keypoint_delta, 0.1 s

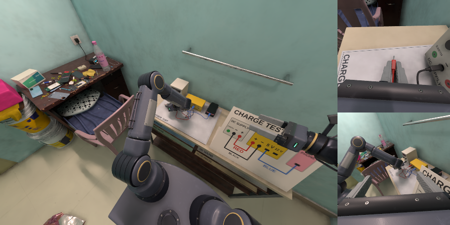R 341 361 233, -65 27 71, 76 30 58, 110. L -13 690 608, -54 65 53, 70 0 72, 10. Base. Camera 1435, 0 79 61, 100 0 0

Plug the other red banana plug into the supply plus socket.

R500500500500500501500500501 L496480491501501498514501514 B500500500
